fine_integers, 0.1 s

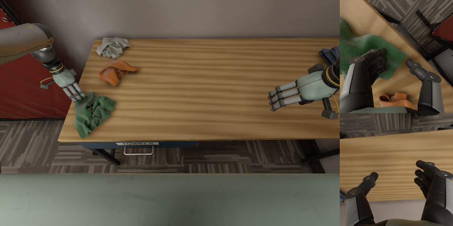R 407 -403 1000, 19 1 -98, -2 100 1, 86, tips 0 -53 145, 23 51 146, 0 51 147, -23 51 147. L 579 465 804, -17 -13 -98, 77 60 -22, 43, tips 0 31 145, 23 -30 147, 0 -30 147, -23 -30 147. Base. Head 0 60. Camera 121 -1 1427, 49 0 -87, 0 -100 0
40689,-40267,100034,-228,29507,113,8593,0,-5257,14509,2303,5142,14635,0,5107,14664,-2303,5090,14675,57872,46498,80431,-13359,-27222,3011,4348,0,3148,14450,2303,-2974,14654,0,-2970,14664,-2303,-2977,14653,0,0,0,12,10519

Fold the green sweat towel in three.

40718,-40241,100027,-229,29510,110,8542,0,-5275,14519,2303,5165,14596,0,5117,14623,-2303,5081,14683,57814,46398,80141,-13356,-27201,3037,4414,0,3206,14465,2303,-2880,14651,0,-2882,14663,-2303,-2889,14651,0,-7,0,10,10516
